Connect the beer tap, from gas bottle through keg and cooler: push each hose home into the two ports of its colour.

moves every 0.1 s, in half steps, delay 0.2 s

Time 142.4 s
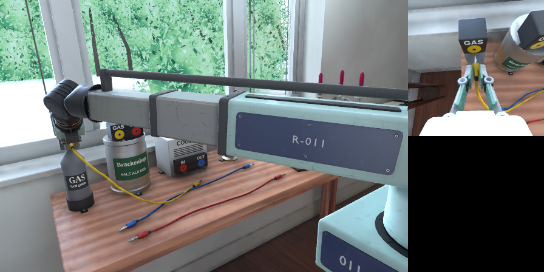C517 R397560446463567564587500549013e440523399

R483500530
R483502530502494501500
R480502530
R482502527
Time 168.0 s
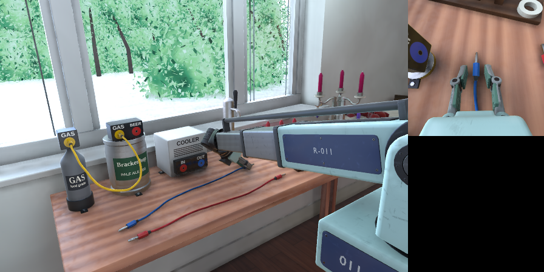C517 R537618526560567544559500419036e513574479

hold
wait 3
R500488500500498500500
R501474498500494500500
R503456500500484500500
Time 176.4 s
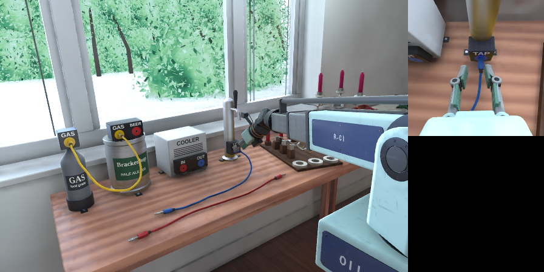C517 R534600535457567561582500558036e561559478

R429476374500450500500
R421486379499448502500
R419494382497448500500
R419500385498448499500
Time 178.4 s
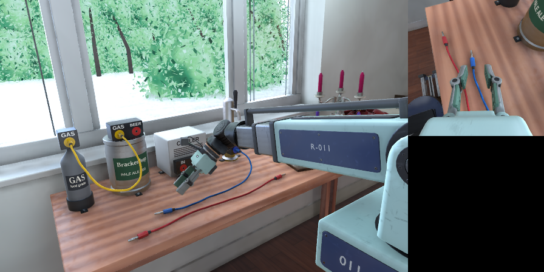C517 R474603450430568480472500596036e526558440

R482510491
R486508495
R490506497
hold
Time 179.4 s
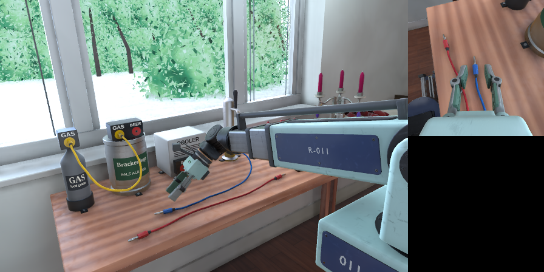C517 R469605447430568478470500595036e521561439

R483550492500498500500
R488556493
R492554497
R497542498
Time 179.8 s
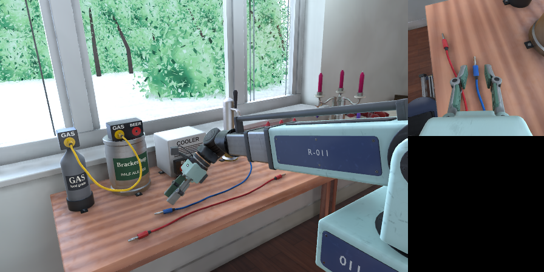C517 R467609446431569477469501595036e519564439

R498530499
R500518500
hold
hold
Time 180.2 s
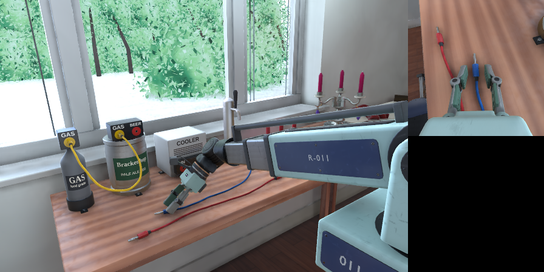C517 R466616446431568477468500595036e518571439

R500502500500500500464
R500500500
hold
hold
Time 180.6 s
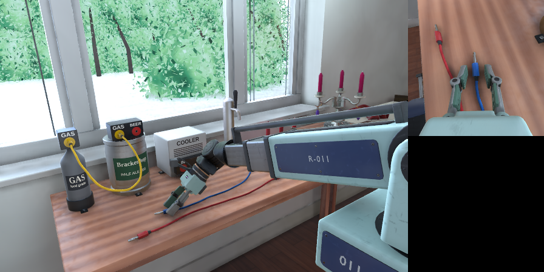C517 R466618446431568477468500595036e518572439

hold
hold
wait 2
R502488504500502500500
R506476509500506500500
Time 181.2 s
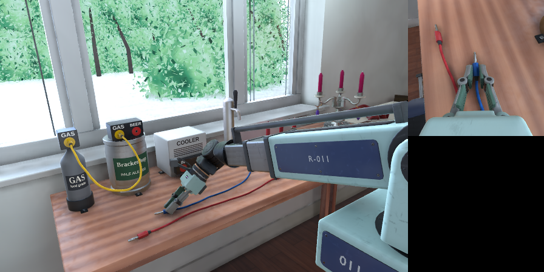C517 R466617446431568477468500595014e518571439

R516456522500516500500
R527442538500526500500
R538438553500538500500
R546446562500546500500
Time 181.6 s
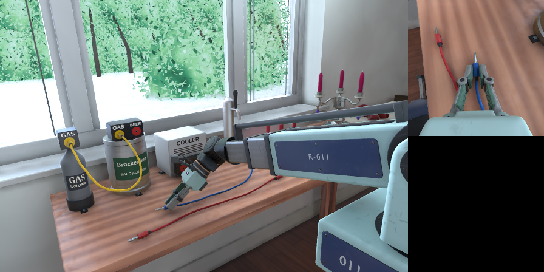C517 R467614448430568480472500596014e519569439

R551458568500550500500
R553470572500552500500
R553478572500552500500
R555486574500554500500
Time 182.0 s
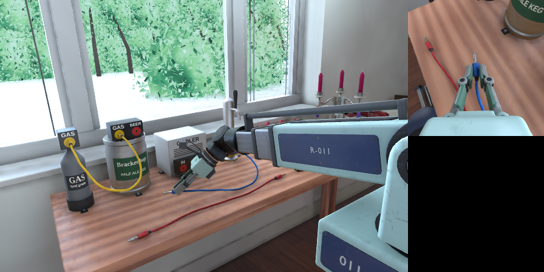C517 R474605457427569496495501600014e526562438

R556490572500554500500
R556494572500554500500
R556498572502552501500
R556502572502552501500
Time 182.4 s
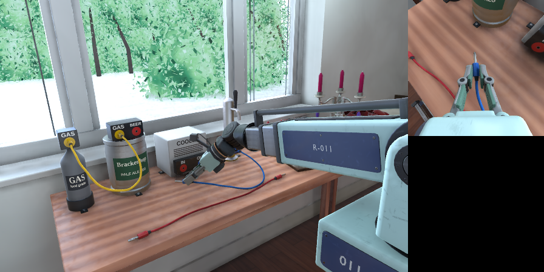C517 R483603468429569516523501597014e532559437

R557508570501552498500
R557512570501554498500
R556516572501554498500
R554520575500554500500
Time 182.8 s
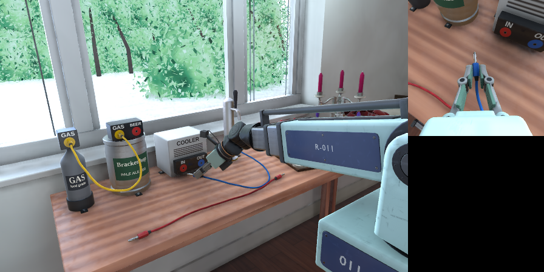C517 R491604479436568535549501587014e537559437

R550526577500552500500
R546530579500550500500
R536532575500544500500
R524528568501536498500
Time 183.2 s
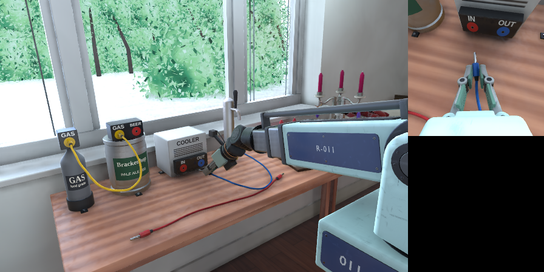C517 R499607491449569551571501570014e538562439

R511522556501524498500
R502516541500516500500
R497510530500508500500
R494504521
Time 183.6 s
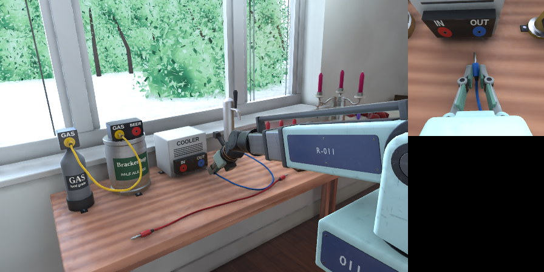C517 R503611501459569560583500556014e536566444

R495502514
R496500509
R496500505
hold
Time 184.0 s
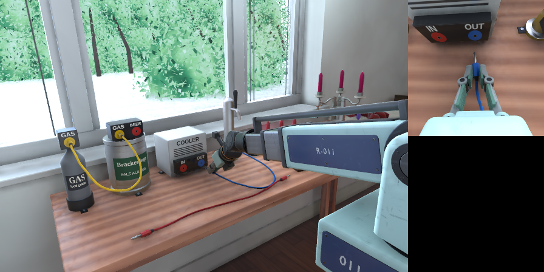C517 R502612505461569561584501554014e534567447

hold
hold
R495496506500502500500
R491490516
R484486525501504498500
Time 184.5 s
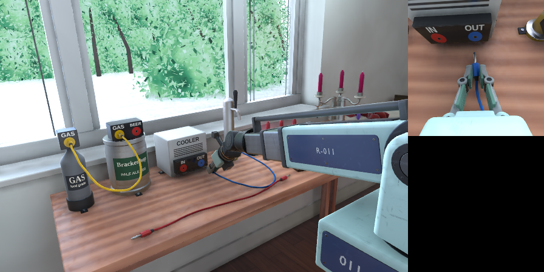C517 R502612505461569561584501554014e534567448

R480486530501506498500
R479488532
R482492531502504501500
R484496528
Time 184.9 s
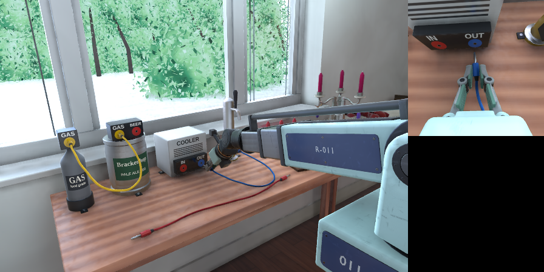C517 R500610509462569562586500552014e531565450

R485500526
R482500527502498501500
R482500531502494501500
R480502533
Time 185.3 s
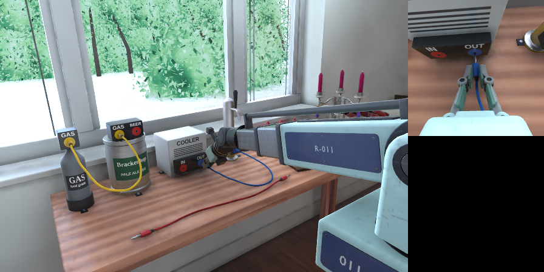C517 R497609513463568563586500551014e528565454

R479502534503494502500
R476502539
R474502541
R472504544506500502500
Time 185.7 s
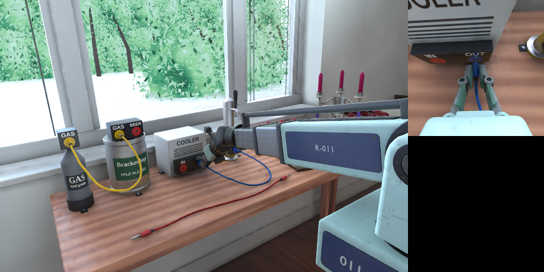C517 R495610516461568562585500553013e527565459

R474506541
R480504533
R480504533506502505500
hold
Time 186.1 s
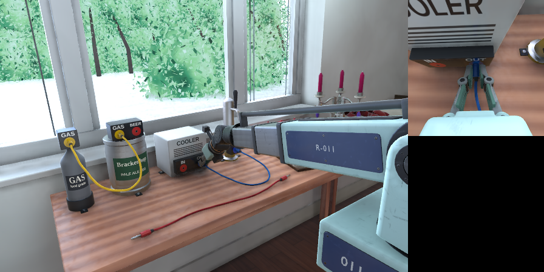C517 R494609519461568562584499554013e525566462

hold
hold
R487504520505500504500
R493502510502500501500
R498500503
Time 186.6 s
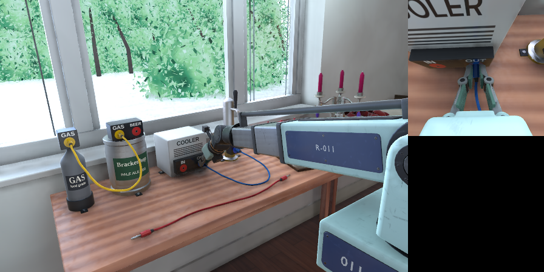C517 R493609519461568562585499553013e525566462

R502500497500500500500
hold
hold
hold
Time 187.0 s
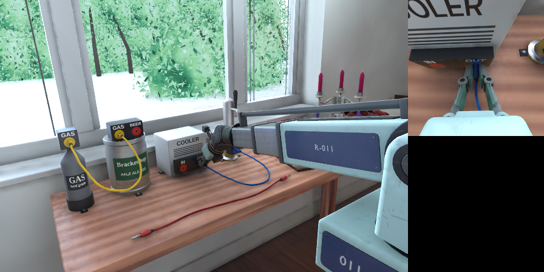C517 R493609519461568562585499553013e525565461

hold
R502498494497500500523
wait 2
R504500495500500500500
R501500498
hold
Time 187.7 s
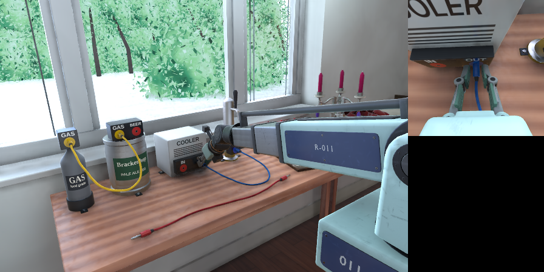C517 R494609518461569561585500553034e525565461

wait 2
R503492492
R506484479500496500500
R506470452500490500500
R504458428500480500500
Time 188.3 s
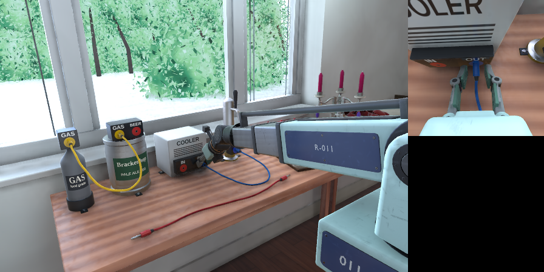C517 R494609518461568562585500553036e526565461

R495454404500468500500
R484456388500458500500
R472466384500452500500
R465474384500450500500
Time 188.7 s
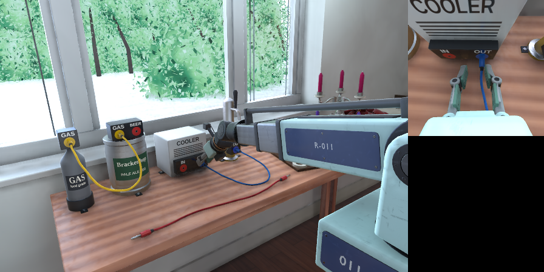C517 R494604509456568558580500560036e529560453

R461482388500448500500
R460488393499448502500
R458492396499448502500
R457496398499448502500
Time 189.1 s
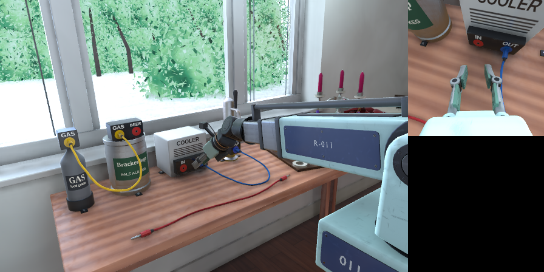C517 R490599491443569546562499578036e532556443

R457498398500446500500
R458500399500446500500
R460502400498448499500
R460502400498448499500
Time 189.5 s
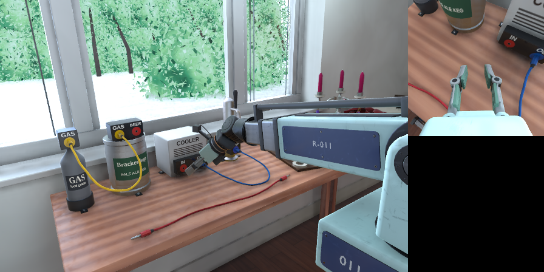C517 R483598475433569528539500592036e532555437

R460504400498448499500
R461504398500448500500
R461506398500448500500
R458506396499448502500
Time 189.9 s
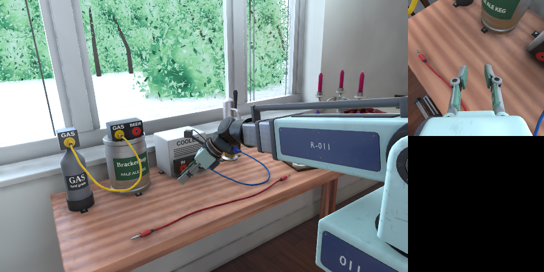C517 R477599460428569509512500599036e529555433

R458508396499448502500
R455508394497448500500
R450512393500448500500
R446514395500450500500
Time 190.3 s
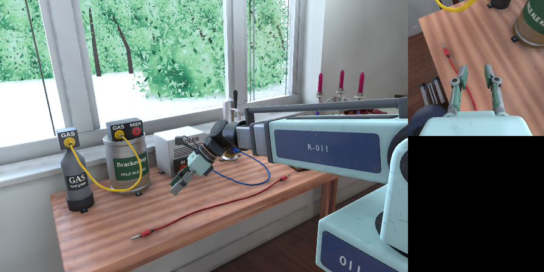C517 R471600444429569489484500599036e524556429

R449518407500458500500
R455518426498470499500
R464516448498480499500
R471514466500488500500
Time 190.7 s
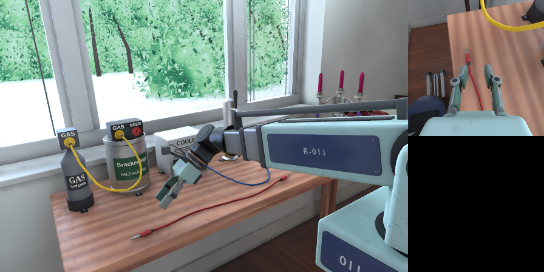C517 R463602428434569471459500591036e515557425

R478512479
R484510488
R489506492
R494504495
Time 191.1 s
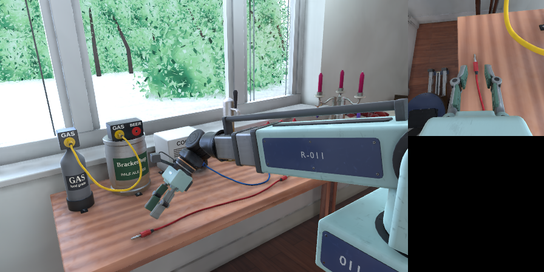C517 R458604421437569465451500587036e509559422

hold
R498502499
hold
hold
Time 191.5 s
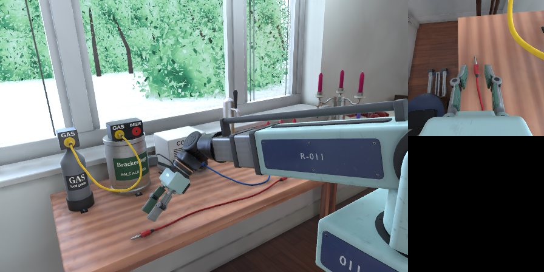C517 R456605420437569464451500587036e508560421

R494508498
R491518496
R485536494
R485550494
R488556493
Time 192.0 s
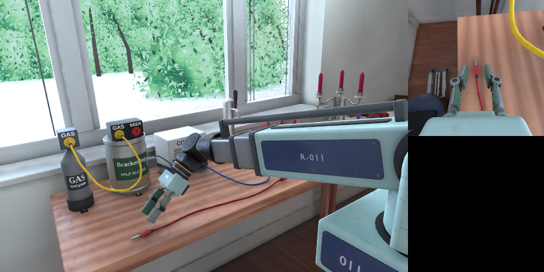C517 R456606420437569465451500587036e507561421

R491554496
R497544498
R498530499
R500518500
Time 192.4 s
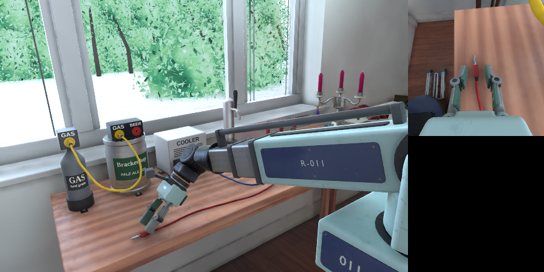C517 R454615419437569464451500587036e505568421

hold
hold
R500500500499500502464
R500500500
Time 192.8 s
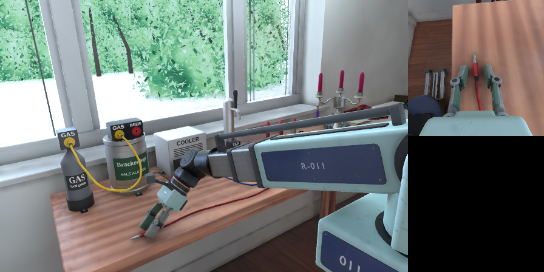C517 R454618419437569464451500587036e505571421

hold
hold
hold
hold
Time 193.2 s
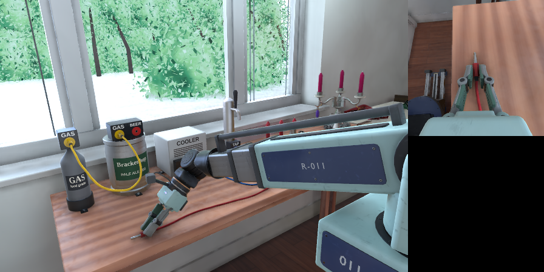C517 R454618419436568464451500587013e505571421

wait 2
R502488501
R500474503
R505444506500504500500
R508416509500508500500
R516388512500514500500
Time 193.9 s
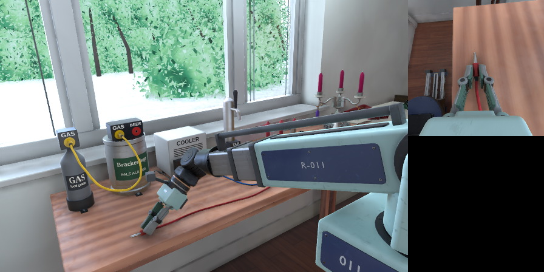C517 R454615419436568464451500587013e505570421

R521370516500520500500
R525362524500528500500
R527360530500534500500
R526364539500542500500
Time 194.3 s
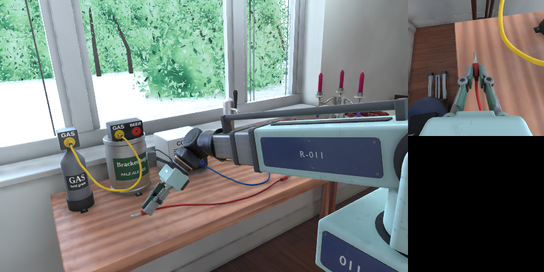C517 R456599421434569469457500590013e508558420

R521372546499546502500
R516388552499550502500
R511402556499552502500
R507418558500552500500
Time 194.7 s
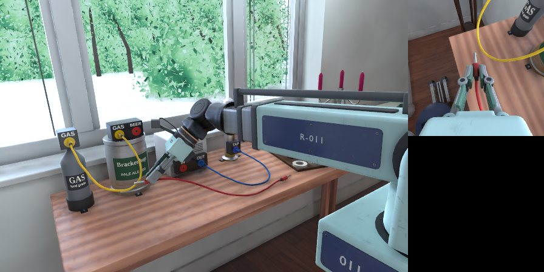C517 R460578427430569484478500597013e515540417

R504430558502552501500
R501442558502552501500
R498450559502554501500
R494458558502554501500
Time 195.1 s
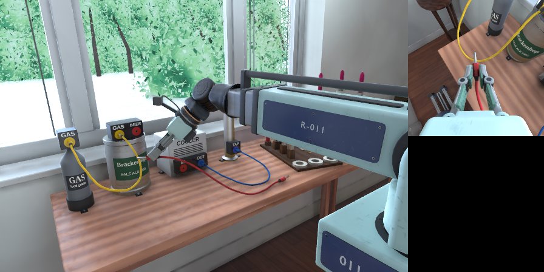C517 R461565436428569503505500600013e517529414

R492468557500552500500
R490476557500552500500
R488484556500552500500
R486490555500552500500
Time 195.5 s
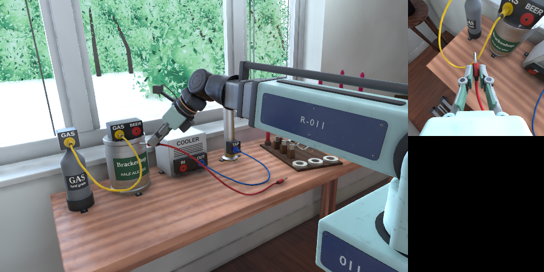C517 R460559444431569523532500595013e516523412

R483498552500552500500
R480504553500552500500
R475512554500552500500
R469520554502552501500
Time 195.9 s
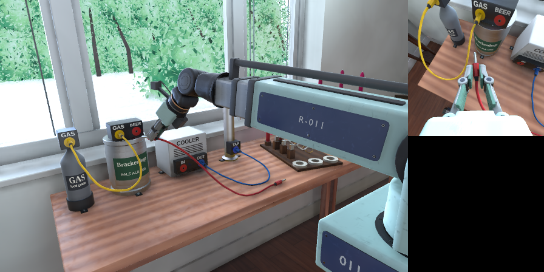C517 R458558453440569541557500582013e510522411

R465524556502550501500
R462526554502542501500
R461524548500534500500
R466520539500522500500
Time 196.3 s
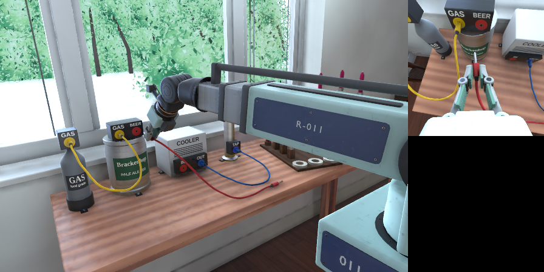C517 R454561461453569556577500564013e500524412

R474514531500514500500
R480508523
R487502518
R490500513
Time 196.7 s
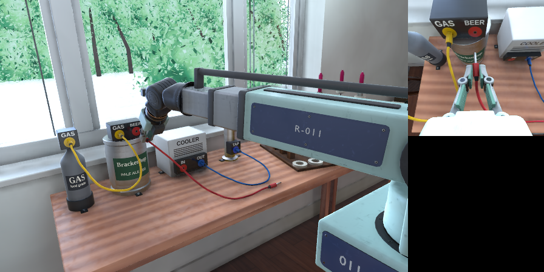C517 R448564468461569561584500554013e490526416

hold
R496500505
hold
hold
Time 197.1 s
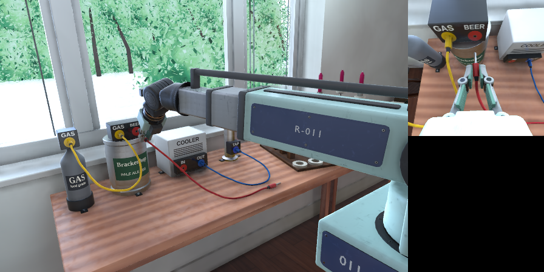C517 R447564470461569561585500553013e488527418

R500500500
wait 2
R495494506
R491490516500502500500
R485484524
R483484530
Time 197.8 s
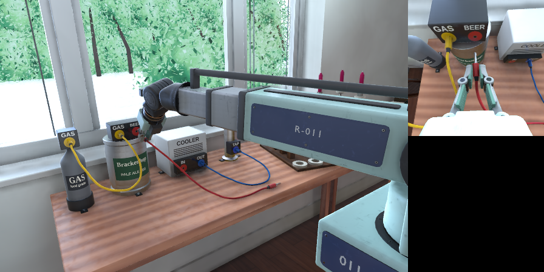C517 R447564470461569561584500554013e487526418

R482486531500502500500
R483492530
R482496527
R482498527
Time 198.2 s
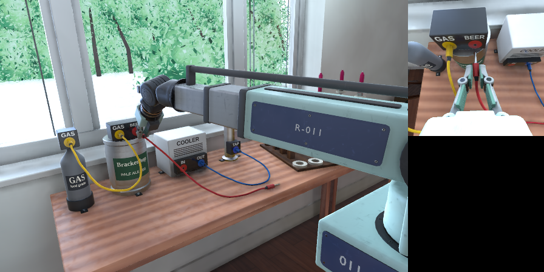C517 R444562474462569562585500553013e485525422

R482500527
R482500531500498500500
R479502532502498501500
R479502534503498502500
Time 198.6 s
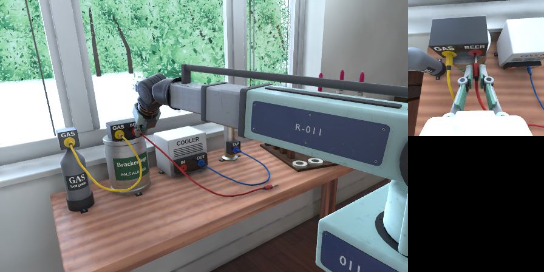C517 R442561478462569562585500552013e482524426

R476504539
R474502541
R470504543506500502500
R472504541
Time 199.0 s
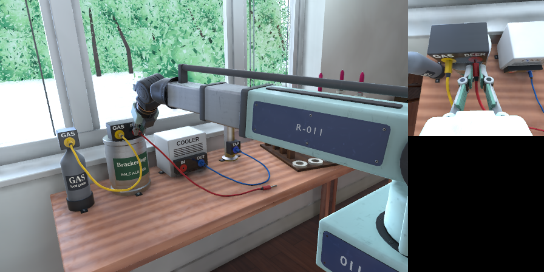C517 R440561481461569561585500553013e480524429

R479504532
hold
hold
R487502520505500504500
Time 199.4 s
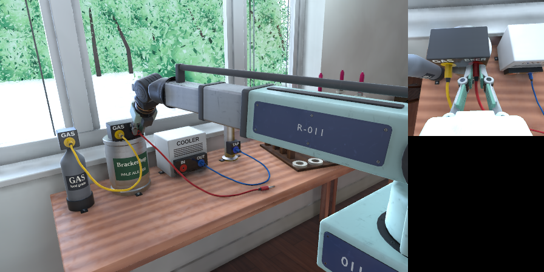C517 R438561483462569562585500553013e478524432

R493502510503500502500
R498500503502500501500
R502498497500500500500
R504498495
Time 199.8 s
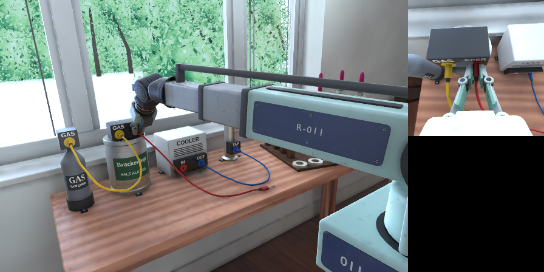C517 R438561483462569561585500553013e478524432

hold
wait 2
R504498495500500500523
hold
hold
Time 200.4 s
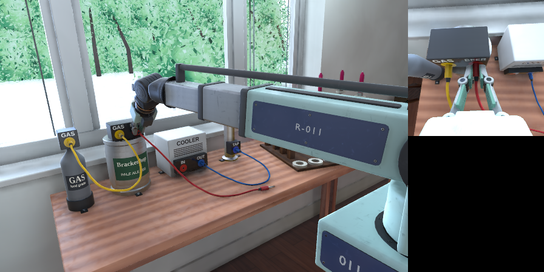C517 R438561483462569561585500553013e478524431

R501500498
hold
hold
hold
